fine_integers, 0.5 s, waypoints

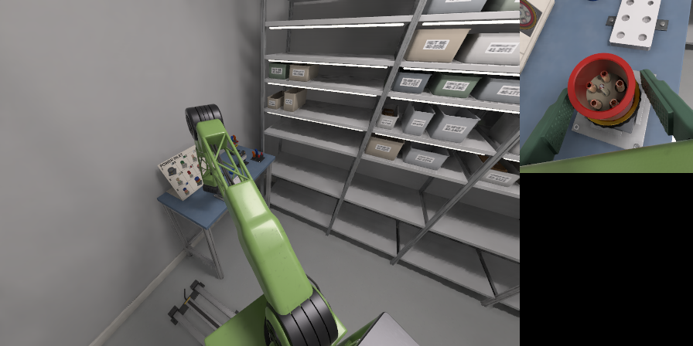R 962 -145 71, 58 -44 -69, -61 -79 0, 81. Base. Camera 12 148 939, 66 -43 -61, -54 -84 0
96228,-14481,7102,25315,-8542,10891,8066,0,0,0

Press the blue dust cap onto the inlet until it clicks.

96234,-14546,12801,25333,-8545,10861,8066,-13,-8,0
